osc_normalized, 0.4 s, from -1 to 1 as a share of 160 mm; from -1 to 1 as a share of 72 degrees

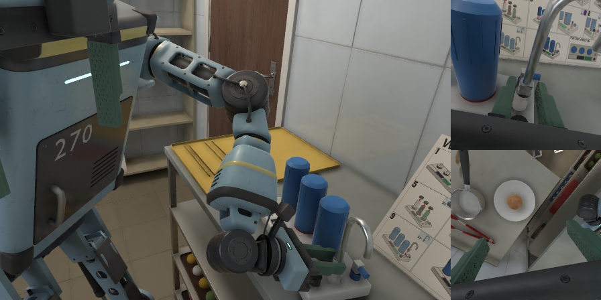R 320 -290 431, 0 0 -100, 0 100 0, 110. L 576 29 86, 83 48 -28, 50 -86 1, 28. Base. Camera 500 -466 536, -25 86 -44, 95 30 4

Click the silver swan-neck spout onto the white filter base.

[0.000, 0.000, 0.000, 0.000, 0.000, 0.000, -1.00, -0.200, -0.110, 0.146, -0.052, 0.094, -0.002, 0.25, 0.000, 0.000, 0.000]
